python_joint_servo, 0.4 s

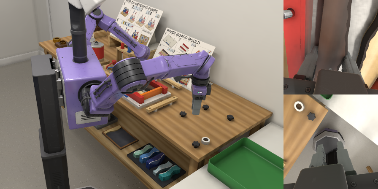R joints 169 42 16 105 -16 -95 73, 455 -331 262, 0 0 -100, -39 -92 0, 26. L joints 140 54 20 115 -55 -67 -12, 449 320 38, 0 0 -100, -93 -36 0, 49. Torso joints 746. Base. Camera -120 -1261 958, 29 81 -51, 95 -32 4
right.servo_j([2.955, 0.734, 0.272, 1.828, -0.272, -1.656, 1.282])
right.gripper.move(0.026)
left.servo_j([2.444, 0.943, 0.353, 2.000, -0.956, -1.172, -0.215])
left.gripper.move(0.049)
torso.move(0.746)
base.move(0.000, 0.000, 0.000)

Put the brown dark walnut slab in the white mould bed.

left.servo_j([2.440, 0.942, 0.353, 1.999, -0.958, -1.169, -0.215])
left.gripper.move(0.064)
